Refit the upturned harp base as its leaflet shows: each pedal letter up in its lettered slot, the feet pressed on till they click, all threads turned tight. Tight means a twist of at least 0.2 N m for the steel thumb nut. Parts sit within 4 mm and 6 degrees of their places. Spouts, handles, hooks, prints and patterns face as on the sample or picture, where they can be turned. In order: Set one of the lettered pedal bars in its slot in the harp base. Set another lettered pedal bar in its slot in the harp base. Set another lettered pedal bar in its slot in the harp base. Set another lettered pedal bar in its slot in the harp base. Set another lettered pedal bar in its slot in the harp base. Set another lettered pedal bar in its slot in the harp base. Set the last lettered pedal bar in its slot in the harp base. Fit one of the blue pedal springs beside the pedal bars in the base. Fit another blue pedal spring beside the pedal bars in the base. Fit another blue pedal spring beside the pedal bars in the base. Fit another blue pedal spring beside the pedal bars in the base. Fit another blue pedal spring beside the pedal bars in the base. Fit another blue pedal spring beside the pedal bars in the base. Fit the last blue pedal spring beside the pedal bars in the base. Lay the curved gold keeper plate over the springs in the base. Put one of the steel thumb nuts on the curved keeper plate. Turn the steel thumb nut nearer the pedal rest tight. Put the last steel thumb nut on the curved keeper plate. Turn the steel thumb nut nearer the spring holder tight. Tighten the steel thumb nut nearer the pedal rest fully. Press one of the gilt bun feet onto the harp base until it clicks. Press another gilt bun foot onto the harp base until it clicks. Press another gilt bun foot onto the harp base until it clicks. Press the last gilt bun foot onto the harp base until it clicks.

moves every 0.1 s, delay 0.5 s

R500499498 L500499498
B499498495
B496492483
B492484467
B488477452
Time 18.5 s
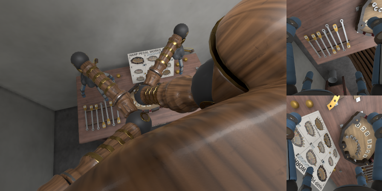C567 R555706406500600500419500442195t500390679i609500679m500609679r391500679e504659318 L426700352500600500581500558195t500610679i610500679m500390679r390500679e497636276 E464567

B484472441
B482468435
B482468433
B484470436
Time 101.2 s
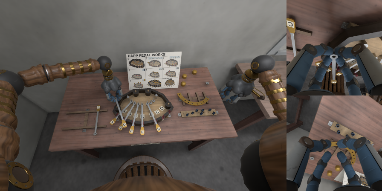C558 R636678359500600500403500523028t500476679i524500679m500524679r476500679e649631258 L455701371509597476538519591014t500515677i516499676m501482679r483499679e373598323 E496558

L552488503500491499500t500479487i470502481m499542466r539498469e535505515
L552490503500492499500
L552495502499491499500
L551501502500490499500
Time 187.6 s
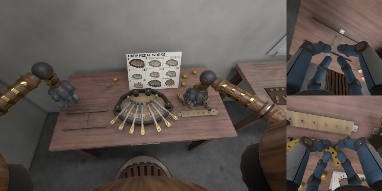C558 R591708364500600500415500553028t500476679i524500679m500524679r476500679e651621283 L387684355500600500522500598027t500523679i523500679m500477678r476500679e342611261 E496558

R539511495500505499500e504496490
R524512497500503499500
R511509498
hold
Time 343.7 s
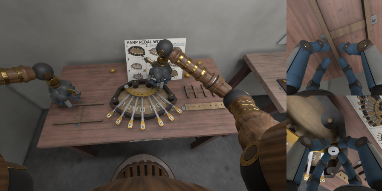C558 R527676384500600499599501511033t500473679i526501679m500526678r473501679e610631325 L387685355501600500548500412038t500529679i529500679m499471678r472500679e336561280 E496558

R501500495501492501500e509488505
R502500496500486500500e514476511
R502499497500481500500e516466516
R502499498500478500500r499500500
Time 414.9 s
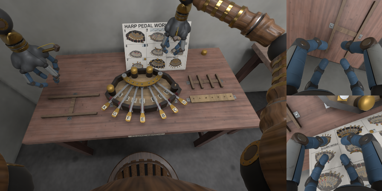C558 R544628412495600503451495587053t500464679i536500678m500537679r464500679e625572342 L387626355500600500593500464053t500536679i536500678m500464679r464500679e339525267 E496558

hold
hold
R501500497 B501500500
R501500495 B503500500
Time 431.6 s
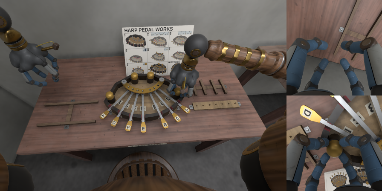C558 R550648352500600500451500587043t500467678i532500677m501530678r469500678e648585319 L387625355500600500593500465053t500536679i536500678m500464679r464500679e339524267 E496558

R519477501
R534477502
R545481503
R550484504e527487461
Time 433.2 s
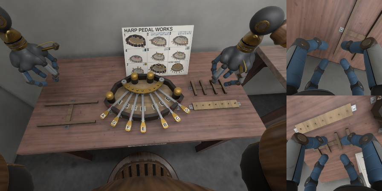C558 R602628357500600500451500587054t500464679i537500678m500537679r464500679e669573279 L387625356500600500593500465053t500536679i536500678m500464679r464500679e339525267 E496558

hold
R499499498
hold
R500499499
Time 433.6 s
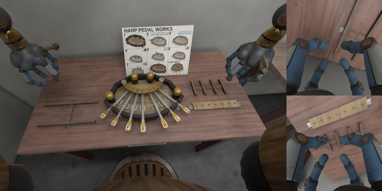C558 R617625359500600500451500587054t500464679i537500678m500537679r464500679e671571271 L387625356500600500593500465053t500536679i536500678m500464679r464500679e338525267 E496558

R499499499
hold
hold
hold
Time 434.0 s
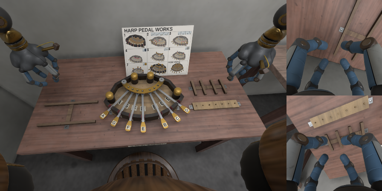C558 R617625359500600500451500587054t500464679i537500678m500537679r464500679e671571271 L387625356500600500593500465053t500536679i536500678m500464679r464500679e339525267 E496558

hold
hold
hold
hold
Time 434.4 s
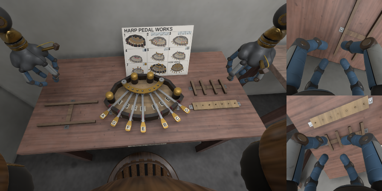C558 R617625359500600500451500587054t500464679i537500678m500537679r464500679e671571271 L387625356500600500593500465053t500536679i536500678m500464679r464500679e339525267 E496558

hold
hold
hold
hold
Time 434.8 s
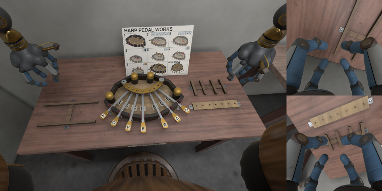C558 R617625359500600500451500587054t500464679i537500678m500537679r464500679e671571271 L387625356500600500593500465053t500536679i536500678m500464679r464500679e339525267 E496558

hold
hold
hold
hold
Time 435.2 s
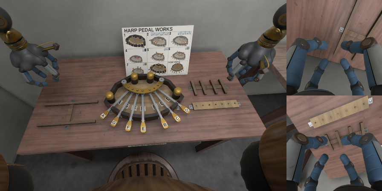C558 R617625359500600500451500587054t500464679i537500678m500537679r464500679e671571271 L387625356500600500593500465053t500536679i536500678m500464679r464500679e339525267 E496558

done
